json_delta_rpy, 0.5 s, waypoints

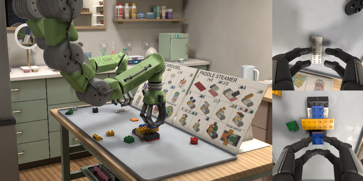R 491 -117 900, -1 -1 -100, 100 3 -1, 24, tips 19 -19 145, 18 21 145, -18 5 140, -18 -4 140. L 583 369 853, 0 0 -100, -28 96 0, 34, tips 19 25 130, 18 -25 131, -18 -25 130, -18 25 131. Base. Camera -249 -1289 1348, 47 85 -21, 87 -49 0

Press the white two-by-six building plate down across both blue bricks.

{"right": {"position": {"x": 1.1, "y": 1.0, "z": -2.0}, "rotation": {"roll": 0.3, "pitch": 0.1, "yaw": -0.1}, "grip": 0.08, "thumb": {"thumb_x": -1.1, "thumb_y": 34.4, "thumb_z": -19.6}, "index": {"index_x": 0.0, "index_y": -48.0, "index_z": -30.0}, "middle": {"middle_x": 0.0, "middle_y": -29.4, "middle_z": -20.5}, "ring": {"ring_x": 0.0, "ring_y": 28.0, "ring_z": -20.0}}, "left": {"position": {"x": 0.1, "y": -0.1, "z": 0.2}, "thumb": {"thumb_x": 0.0, "thumb_y": -0.2, "thumb_z": 0.0}, "index": {"index_x": 0.0, "index_y": -0.6, "index_z": -0.1}, "middle": {"middle_x": 0.0, "middle_y": -0.6, "middle_z": 0.0}, "ring": {"ring_x": 0.0, "ring_y": -0.1, "ring_z": 0.1}}, "base": {"forward": 0.0, "left": -0.1, "turn_left": 0.0}}
